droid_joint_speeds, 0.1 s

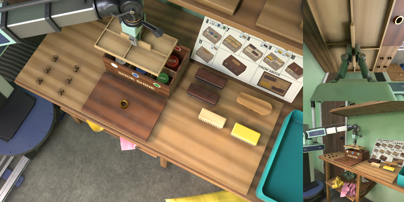R joints -32 101 116 114 1 -101 32, 623 359 181, -1 0 -100, 0 -100 0, 7. Torso joints 588. Base. Camera 988 -167 1236, -18 31 -93, 89 46 -2

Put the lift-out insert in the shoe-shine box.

[0.06, -0.08, 0.029, 0.029, 0.00, 0.08, -0.06, 1.00, 0.000, 0.000, 0.000, 0.00]
